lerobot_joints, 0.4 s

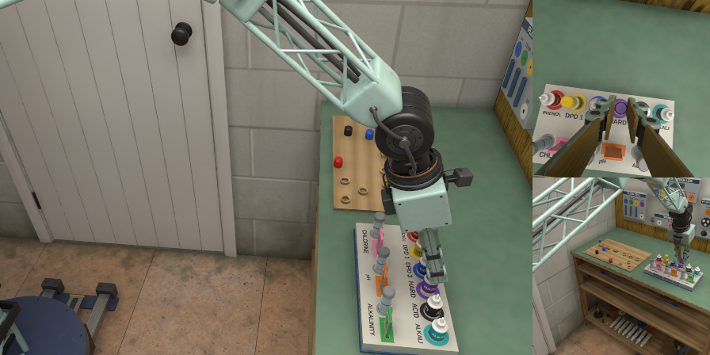R joints 2 64 66 2 30 -4, 1136 -37 102, 34 0 -94, 1 -100 0, 22. Torso joints 221. Camera 887 -667 821, -9 76 -64, 99 11 0
{"j1.pos": 2.2, "j2.pos": 64.2, "j3.pos": 66.3, "j4.pos": 1.9, "j5.pos": 29.5, "j6.pos": -4.3, "grip.pos": 12, "t1.pos": 221.1}

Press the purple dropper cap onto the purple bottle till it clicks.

{"j1.pos": 2.2, "j2.pos": 64.7, "j3.pos": 66.2, "j4.pos": 2.0, "j5.pos": 29.2, "j6.pos": -4.3, "grip.pos": 21, "t1.pos": 221.1}
